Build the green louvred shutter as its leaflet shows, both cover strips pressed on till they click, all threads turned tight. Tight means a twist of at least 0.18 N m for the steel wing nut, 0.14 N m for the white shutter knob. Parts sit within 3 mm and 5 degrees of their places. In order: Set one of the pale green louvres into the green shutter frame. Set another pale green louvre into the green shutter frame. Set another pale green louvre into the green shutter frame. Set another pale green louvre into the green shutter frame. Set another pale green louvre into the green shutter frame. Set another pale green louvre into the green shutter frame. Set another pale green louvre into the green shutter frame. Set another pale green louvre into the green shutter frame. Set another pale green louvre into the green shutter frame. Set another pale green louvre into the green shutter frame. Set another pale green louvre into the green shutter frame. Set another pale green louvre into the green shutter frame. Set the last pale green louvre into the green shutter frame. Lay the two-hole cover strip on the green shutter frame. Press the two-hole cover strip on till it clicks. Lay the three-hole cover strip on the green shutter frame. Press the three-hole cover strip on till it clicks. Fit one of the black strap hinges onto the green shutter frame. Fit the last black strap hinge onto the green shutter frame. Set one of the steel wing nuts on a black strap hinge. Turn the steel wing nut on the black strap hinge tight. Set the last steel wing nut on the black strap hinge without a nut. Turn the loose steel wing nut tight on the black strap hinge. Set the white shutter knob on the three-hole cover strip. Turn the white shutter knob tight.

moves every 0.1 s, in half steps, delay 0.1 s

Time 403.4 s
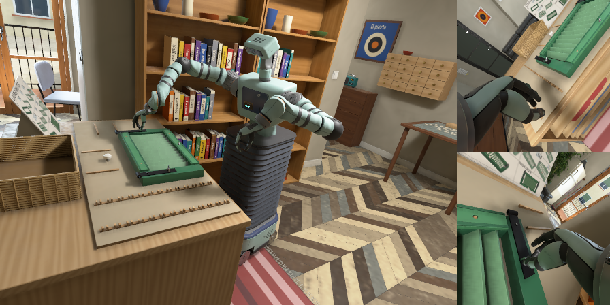C524 R402627593500600500408500539020t515532605i518576606m504554608e440550647 L533597496500600500593500537012t512473604i520449605m506448605e620573521

R493506503500508500500t512510495
R496504500500530500500t511514494
R497504501500548500500t511518493e522492455
R497504501500536500500t510524491
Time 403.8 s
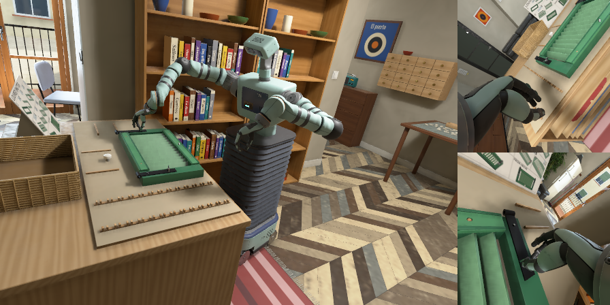C524 R402627594499600500415499552023t515528605i518576606m504552607e442550642 L533597496500600500593500537012t512473604i520449605m506448605e620573522

hold
hold
R496506502
Rt507491500m499500497
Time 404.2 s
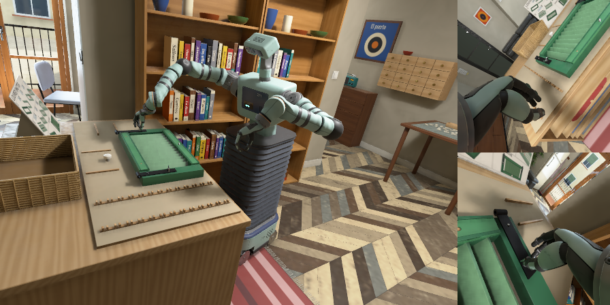C524 R402627593499600500420499560022t514531605i518576606m505554608e443551641 L533597496500600500593500537012t512473604i520449605m506448605e620573522

Rt512483498m497505497
Rt516485497m496507497
Rt515488495m496503497
Rt501496499m499498498
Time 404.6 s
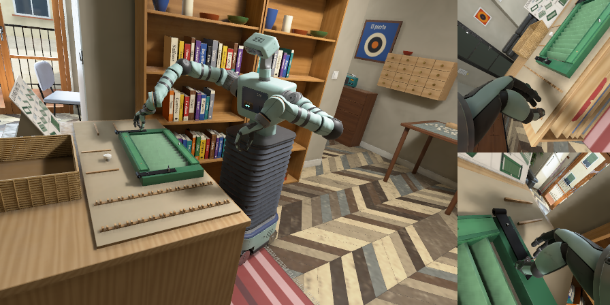C524 R402627594499600500421499561040t529515603i518576606m501560604e443551641 L533597496500600500593500536012t512473604i520449605m506448605e620573522

Rt492503502m502495500
Rt490507503m503496502
Rt493507502m504494502
Rm503490501
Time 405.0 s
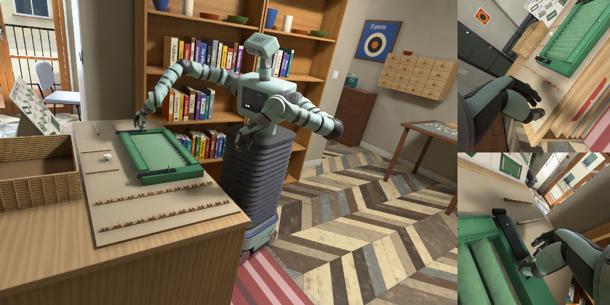C524 R402627594499600500421499561035t521519605i518576606m504557606e443551641 L533597496500600500593500537012t512473604i520449605m506448605e620573522

Rm502489500
Rt499501500m500488498
Rt499501500m498490496
Rt499502500m497495496
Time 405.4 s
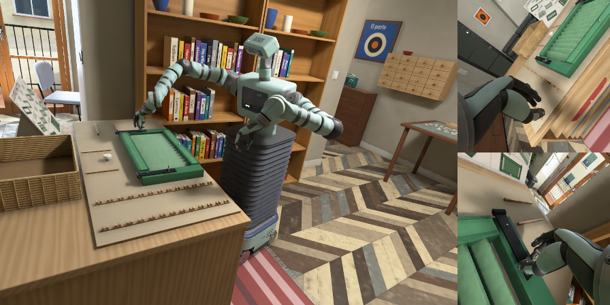C524 R401627594499600500421499561031t519521605i518576606m505553608e443551641 L533597496500600500593500537012t512473604i520449605m506448605e620573522

R499502497501498498500t499503499m496500497
R501484498501486498500t500504499m495504497
R500462500500472500500t501504499m495504497
R499452502498460499500m498501496
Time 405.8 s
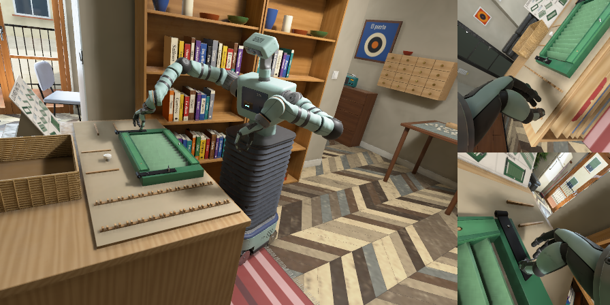C524 R402623594499600500414499551030t518524604i518576606m500557604e442547645 L533597496500600500593500537012t512473604i520449605m506448605e620573522

R497456501499454497500t501499500m502499500
R494468498501460498500m504498502
R493478496500472500500m504498502
R495490497500484500500m502498501
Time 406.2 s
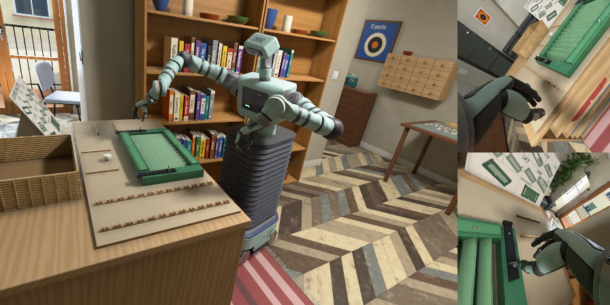C524 R402614594499600500403499524030t519523604i518576606m503556605e440542654 L533597496500600500593500537012t512473604i520449605m506448605e620573522

hold
hold
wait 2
Rt499496501i500502500m500502500
Rt497486502i501507500m500511502
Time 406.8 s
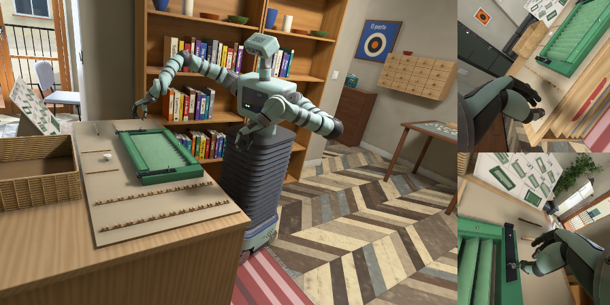C524 R402613594499600500402499522031t519522604i518576606m503555605e440542655 L533597496500600500593500537012t512473604i520449605m506448605e620573522

Rt495475501i501508500m501523502
Rt495472498i502508499m502529500
Rt496479497i501507499m502524498
hold
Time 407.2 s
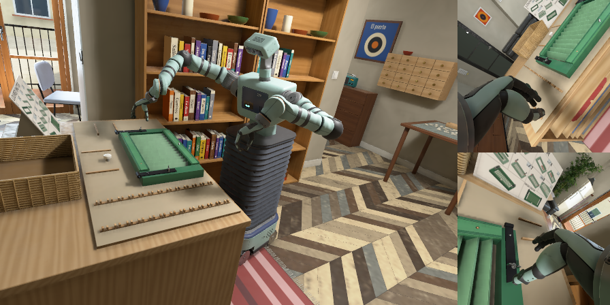C524 R402614594499600500402499522073t514497605i519585605m505580607e440542655 L533597496500600500593500537012t512473604i520449605m506448605e620573522

hold
hold
B501499501
B508496510
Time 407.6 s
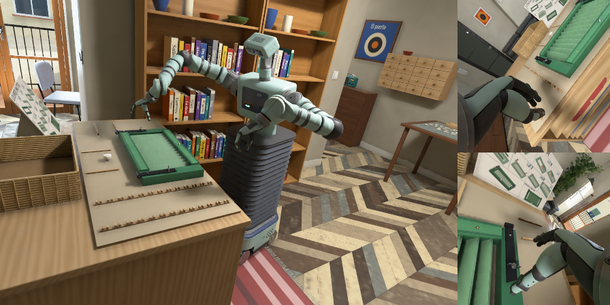C524 R402613594499600500402499521080t513489603i520589604m505589605e440542655 L533597496500600500593500537012t512473604i520449605m506448605e620573522

B522491527
B535486544
B544483554
R490512493 B547482557
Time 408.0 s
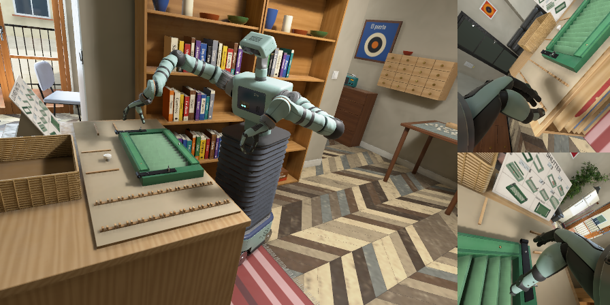C524 R396614567499600500400499509080t513489603i520589604m505589605e427542632 L538597486500600499588500548012t512473604i520449605m506448605e621574522

B545483552
B535486541
B520492525
hold
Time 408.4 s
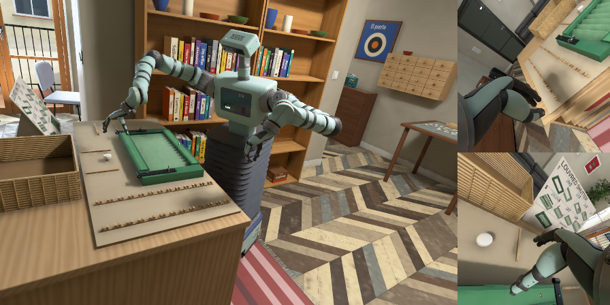C524 R392615538500600501400500497080t513489603i520589604m505589605e416539609 L542598475501600500581499558012t512473604i520449605m506448605e626572525

hold
hold
hold
hold
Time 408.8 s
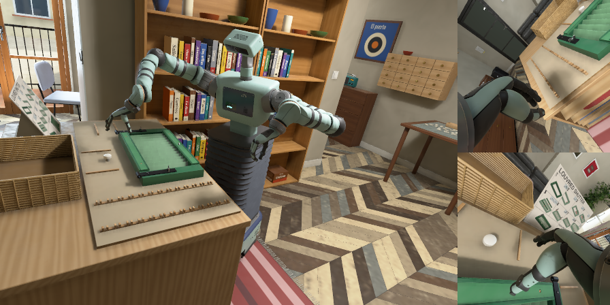C524 R394613539499600500400499497080t513489603i520589604m505589605e416540608 L545597477500600500581500558012t512473604i520449605m506448605e625573525

hold
hold
hold
hold
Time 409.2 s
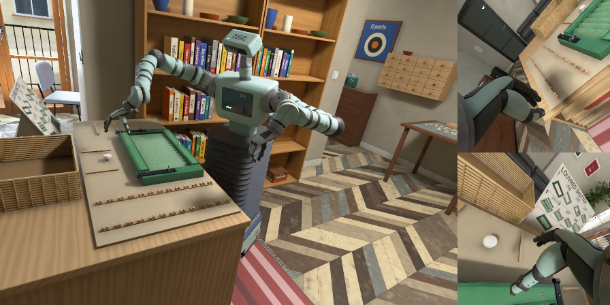C524 R393614539499600500400499497080t513489603i520589604m505589605e416540608 L544597476500600500581500558012t512473604i520449605m506448605e625572525

hold
hold
hold
R499506493500486500500t500507501i500495501m500498500
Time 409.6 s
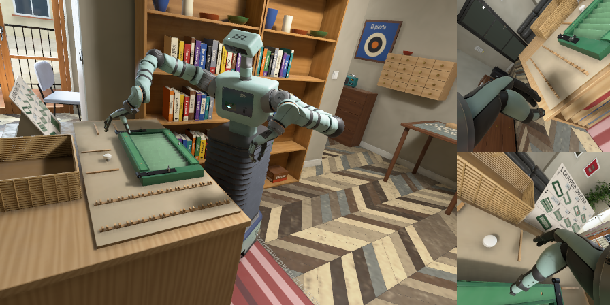C524 R393614539499600500400499497080t513489603i520589604m505589605e416540608 L544598476500600500581500558012t512473604i520449605m506448605e625573525

R498512483500472500500t500512501i500489501m500492500
R494516476499462499500t500515501i500486501m500488500
R491518470499456499500t500513500i500488500m500488500
R491520467497454500500t500505500i500490500m500488500
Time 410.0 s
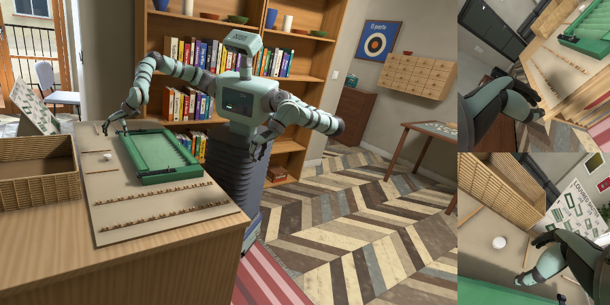C524 R392617533500600501405500470059t513504605i520575605m505578605e414544609 L544597476500600500581500558012t512473604i520449605m506448605e625572525

R494522467497452500500t500506500i500496500m500495500
R493520469500452500500i500497500m500495500
R493520469500452500500t500505500m500499500
R493520469497454500500t500512499i500494500m500495499
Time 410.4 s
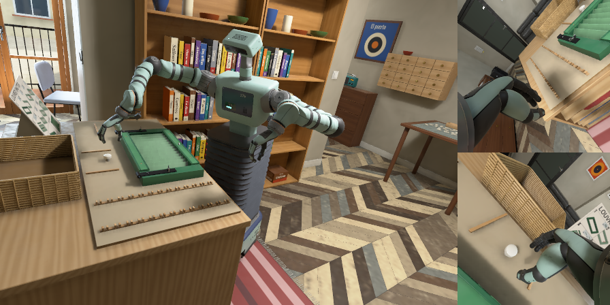C524 R390622525500600501422501437048t513510605i520569605m505571605e412551609 L544597476500600500581500558012t512473604i520449605m506448605e625572525

R493520469497456500500t500501500i500499500m500499500
R494516476497464500500t500497500m500498500e502522490
R496510484497474500500e502516490
R499506493497486500500t500497500e502510493
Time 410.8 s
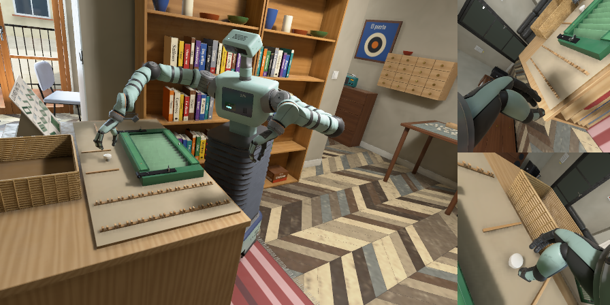C524 R389625519500600500442500419045t513511604i520568605m505569605e412556608 L544597476500600500581500558012t512473604i520449605m506448605e625573525

hold
hold
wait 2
R501500501
R503500503
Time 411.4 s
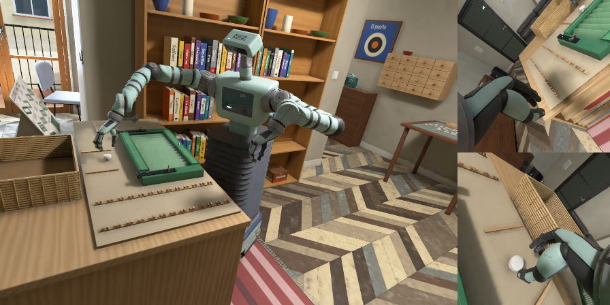C524 R389625519500600500443499418045t513510604i520568605m505568605e412556608 L544597476500600500581500558012t512473604i520449605m506448605e625572525

R505498506
R505496506
hold
hold
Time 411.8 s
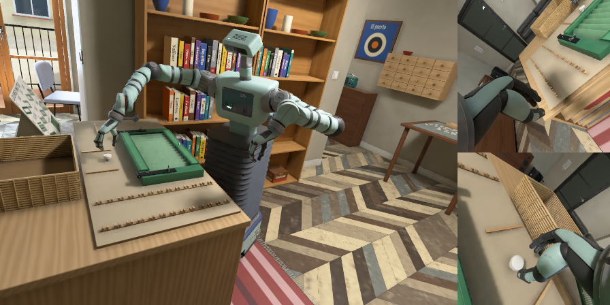C524 R389624519500600499443499418045t513510604i520568605m505568605e412556608 L544597476500600500581500558012t512473604i520449605m506448605e625572525

R501502501
hold
R501510501501500499500
R500526500
R499538501
R499542501
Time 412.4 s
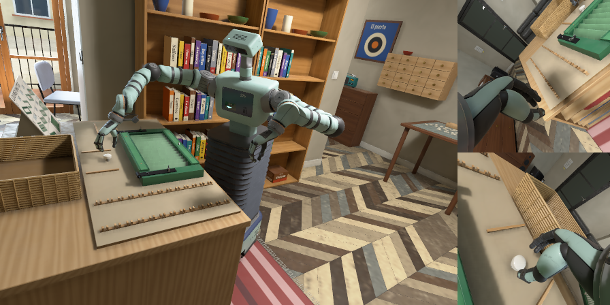C524 R389628519500600500443501418045t513510604i520568605m505568605e412559607 L544597476500600500581500558012t512473604i520449605m506448605e625572525

R500540500
R500532500
R501520501
R501508504
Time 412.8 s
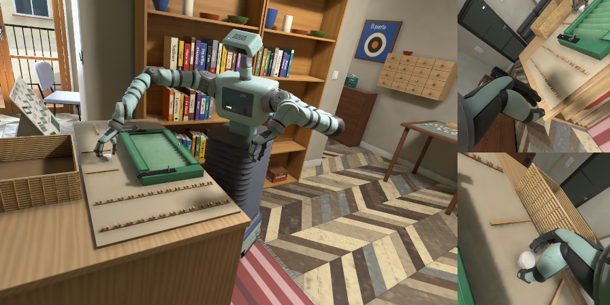C524 R389636518500600500443501418045t513510604i520568605m505568605e413563605 L544597476500600500581500558012t512473604i520449605m506448605e625572525

R501502504
hold
hold
Rt500505500i500495500m500495500
hold
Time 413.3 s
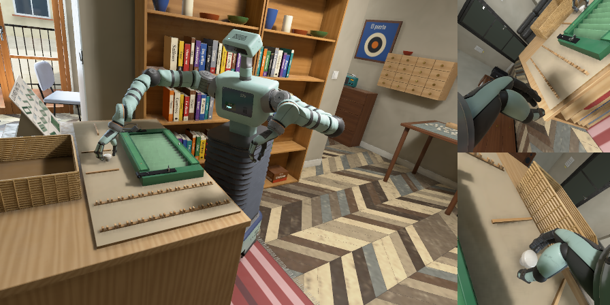C524 R389636518500600500443500418045t513510604i520568605m505568605e413563605 L544597476500600500581500558012t512473604i520449605m506448605e625572525

Rt500505500i500495500m500495500
Rt500504500i500495500m500495500
Rt500504500i500495500m500495500
Rt500504500i500495500m500495500
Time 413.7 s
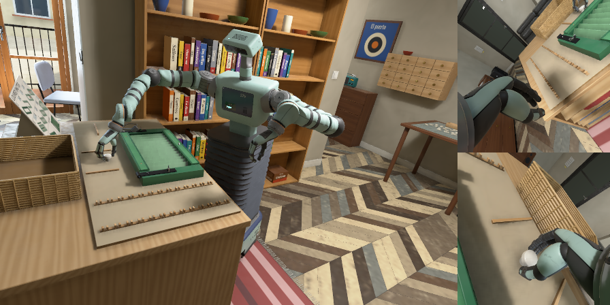C524 R389636518500600500443500418031t513517604i520560605m505560605e413563605 L544597476500600500581500558012t512473604i520449605m506448605e625572525

Rt500504500i500495500m500495500
Rt500504500i500495500m500495500
Rt500503499i500498499m500499499
Rt501511497i500496498m500496498
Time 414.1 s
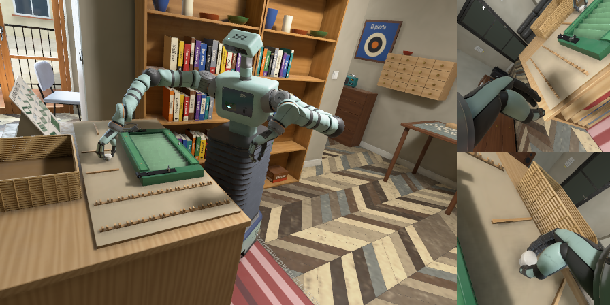C524 R389636518500600500443500418027t513518605i520557606m505557606e413563605 L544597476500600500581500558012t512473604i520449605m506448605e625572525

Rt501518495i499493498m500493497
Rt501519495i499491498m500492497
Ri499490498m500491497
hold
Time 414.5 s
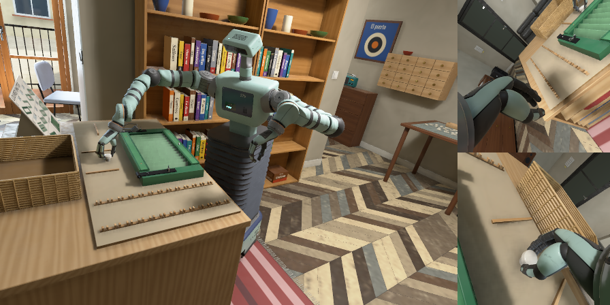C524 R389636518500600500443500418024t513520604i520557605m506557605e413563605 L544597476500600500581500558012t512473604i520449605m506448605e625572525

Rt502518495
Rm499491497
hold
hold
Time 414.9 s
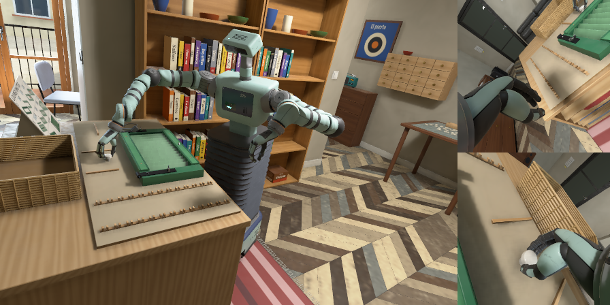C524 R389636518500600500443500418024t513520604i520557605m505557605e413563605 L544597476500600500581500558012t512473604i520449605m506448605e625572525

R500484503
R500464503
R503446503
R503436503
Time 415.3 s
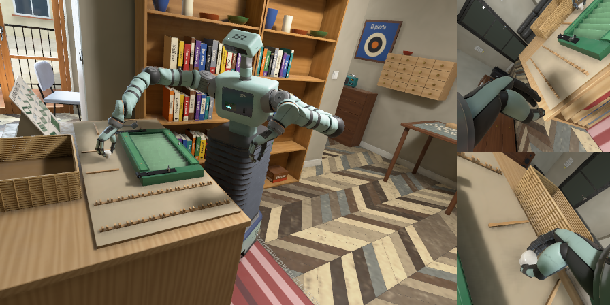C524 R389629518500600500443500418024t513520604i520556605m505557605e412559607 L544597476500600500581500558012t512473604i520449605m506448605e625572525

R501434501e503462506
R500440503
R500454503
R503468503
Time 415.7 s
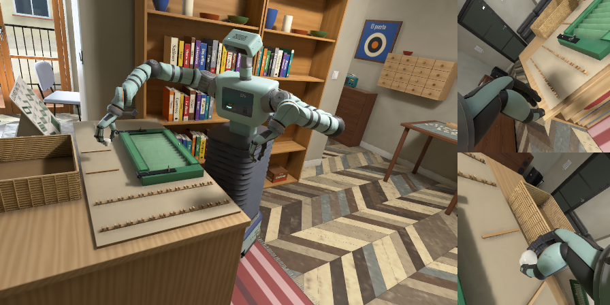C524 R389616518500600500443500418024t513520604i520556605m505557605e412552609 L544597476500600500581500558012t512473604i520449605m506448605e625572525

hold
R500498503
hold
hold
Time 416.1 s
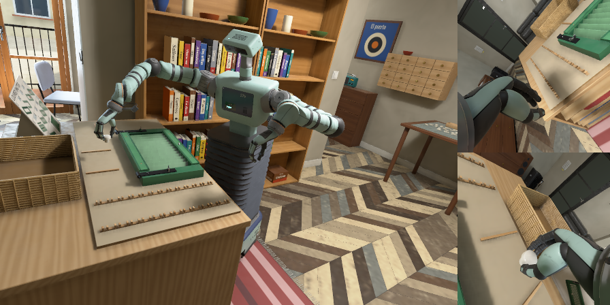C524 R389614518500600500443500418024t513520604i520556605m505557605e412551609 L544597476500600500581500558012t512473604i520449605m506448605e625572525

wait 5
R501502504 B497500500
B487502500
B474504500
B461505500
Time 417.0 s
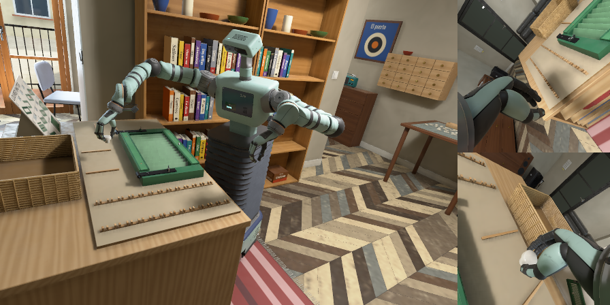C524 R391615521501600501443501418024t513520604i520556605m505557605e415551615 L545598478501600500581499558012t512473604i520449605m506448605e629572530

B451507500
R505494509 B445508500
B442508501
B442508501
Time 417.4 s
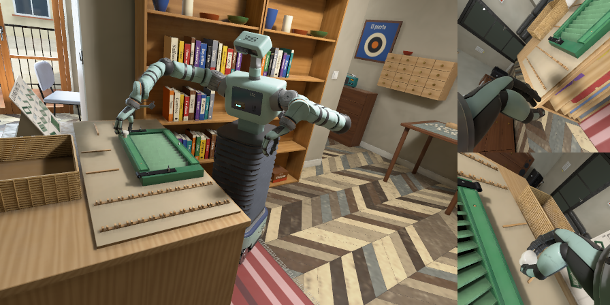C524 R408611541499600500443499417024t513520604i520556605m505557605e430552633 L564597499499600499581501559012t512473604i520449605m506448605e642573548

B448508500
B456506500
Rt503518495i498490497 B467504500
B480503500
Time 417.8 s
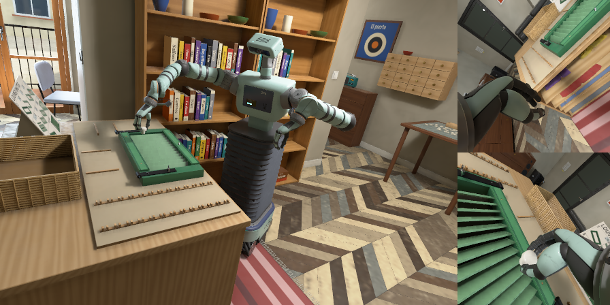C524 R419614558500600500443500418024t513520604i520556605m505557605e442554648 L574597516500600499581500558012t512473604i520449605m506448605e652573563

hold
hold
hold
hold
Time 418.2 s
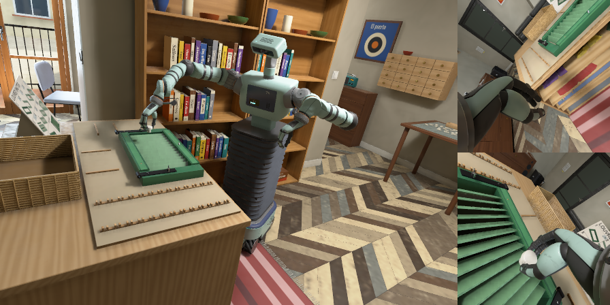C524 R421614560500600500443500418024t514520604i520556605m505556605e444554649 L576598517500600500581500559012t512473604i520449605m506448605e654574564

hold
hold
hold
hold
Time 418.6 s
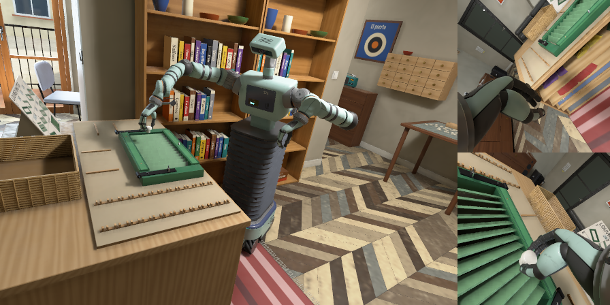C524 R422613561500600500443500418024t514520604i520556605m505556605e443553650 L577597518500600499581501559012t512473604i520449605m506448605e654573565

hold
hold
R517502501500484500500 L496500501
R542502501500468500500t500519495
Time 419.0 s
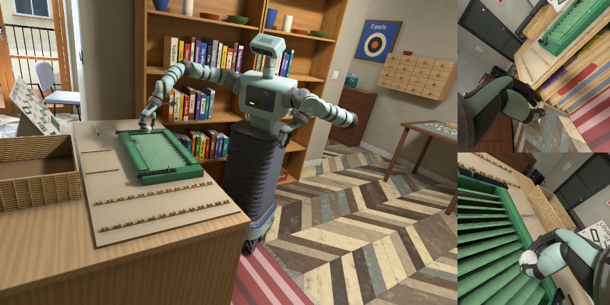C524 R422614560500600500445500417024t514520604i520556605m505556605e443553651 L576597518500600500581500559012t512473604i520449605m506448605e654573564

R555502500500456500500
R562504499501450499500
R566506501501448499500
R568504499500446497500
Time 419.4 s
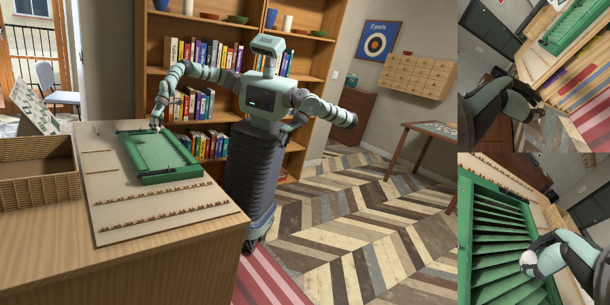C524 R434613561499600500471500404024t513520604i520556605m505556605e441554654 L576597518500600500581500559012t512473604i520449605m506448605e654573564

R568504502500446497500
R568504502500448497500
R566512501500448497500
R559524499501452499500e506510483
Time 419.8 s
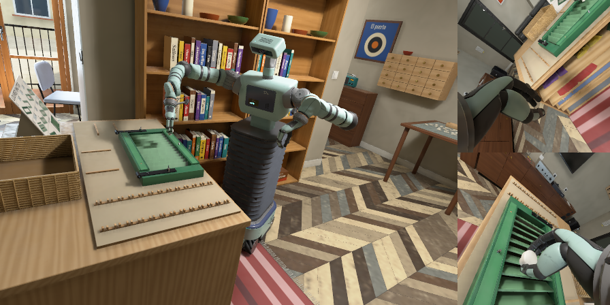C524 R452613561500600500516500401024t513520604i520556605m505557605e440558655 L576597518500600500581500559012t512473604i520449605m506448605e654573564

R537534498500470500500e505510487
R516538499499486499500e503508492
R501526499
hold
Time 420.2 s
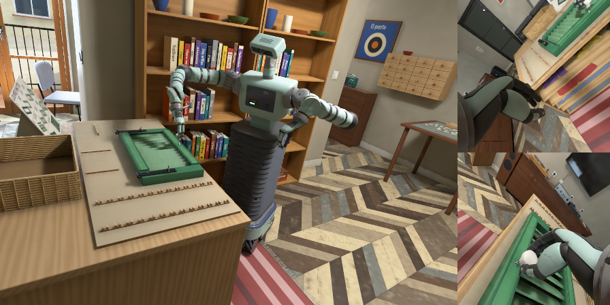C524 R459620562500600499535500406024t513520604i520556605m505557605e441562653 L576597518500600500581500559012t512473604i520449605m506448605e654573564

R496506498501500499500
hold
R497504497
hold
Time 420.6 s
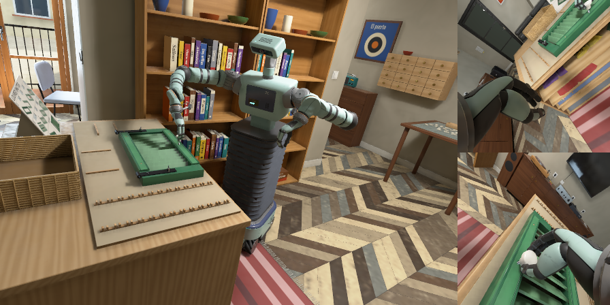C524 R459620562500600500535500406024t513520604i520556605m505557605e441562653 L576597518500600500581500559012t512473604i520449605m506448605e654573564

hold
hold
R494504497
R492506494
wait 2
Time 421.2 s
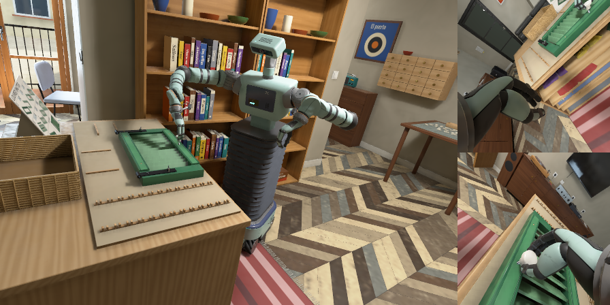C524 R459620561500600500535500406024t513520604i520556605m505557605e441563652 L576597518500600500581500559012t512473604i520449605m506448605e654573564

hold
R496506498
R497508497500500503500
R497510497
R497510497
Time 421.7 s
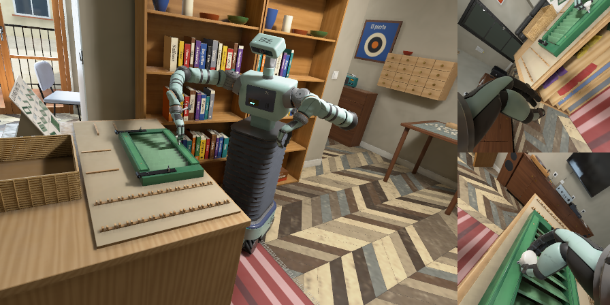C524 R459621561499600500535500406024t513520604i520556605m505557605e441563652 L576597518500600500581500559012t512473604i520449605m506448605e654573564

R496510498
R494508497
R497508497
R497510497
